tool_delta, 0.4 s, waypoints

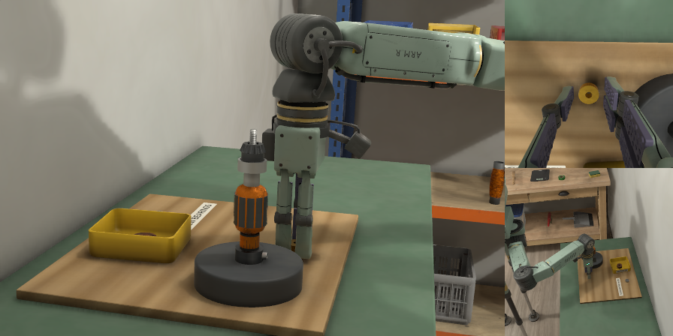R 67 305 860, 0 100 0, -22 0 -97, 40. Camera 1160, 1 24 97, 100 -3 0

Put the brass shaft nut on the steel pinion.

R500500502500500500479
